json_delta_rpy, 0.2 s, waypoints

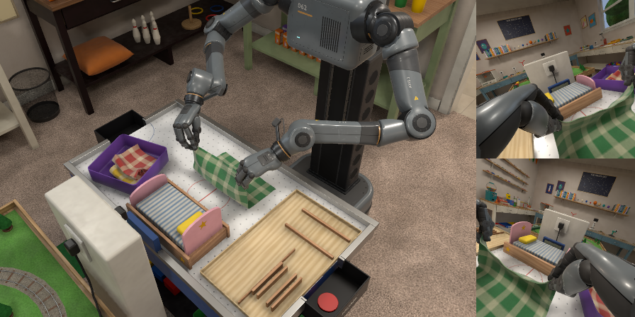R 600 -122 119, 21 41 -89, 96 10 27, 0, tips 16 39 124, 24 50 125, 6 50 124, -13 47 121. L 605 100 124, 21 -40 -89, -95 12 -28, 0, tips 14 -41 124, 24 -52 125, 6 -52 125, -13 -48 121. Base. Camera 1236 750 1070, -50 -52 -69, -70 72 -4

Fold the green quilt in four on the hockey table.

{"right": {"position": {"x": -5.2, "y": 1.3, "z": -4.4}, "thumb": {"thumb_x": 4.6, "thumb_y": 26.8, "thumb_z": -11.5}, "index": {"index_x": -0.9, "index_y": -15.3, "index_z": -6.5}, "middle": {"middle_x": 0.0, "middle_y": -6.0, "middle_z": -3.3}, "ring": {"ring_x": 0.4, "ring_y": 0.8, "ring_z": 0.0}}, "left": {"position": {"x": -3.0, "y": 2.2, "z": -4.5}, "rotation": {"roll": 0.9, "pitch": -1.2, "yaw": 0.0}, "grip": 0.01, "thumb": {"thumb_x": 6.0, "thumb_y": -26.5, "thumb_z": -11.4}, "index": {"index_x": -1.0, "index_y": 17.7, "index_z": -7.8}, "middle": {"middle_x": 0.0, "middle_y": 7.8, "middle_z": -4.2}, "ring": {"ring_x": 0.4, "ring_y": -0.9, "ring_z": 0.0}}, "base": {"forward": -0.4, "left": 0.0, "turn_left": 0.0}}
